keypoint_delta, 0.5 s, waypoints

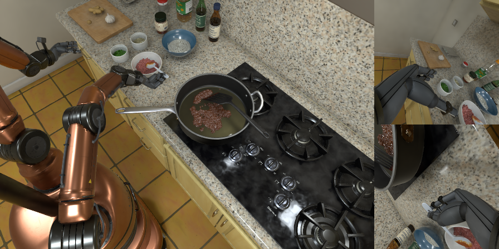R -110 860 738, 78 -1 63, 16 97 -18, 0, tips 14 33 104, 21 42 105, 3 43 105, -11 43 102. L -472 751 798, 87 30 39, 48 -31 -82, 81, tips 13 10 103, 18 -89 104, 3 -89 105, -11 -90 102. Camera 962, -1 87 49, 100 1 0

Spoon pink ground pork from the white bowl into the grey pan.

R553464507449494545457491543t502520491i495488494m501495498r500497499 L500500500
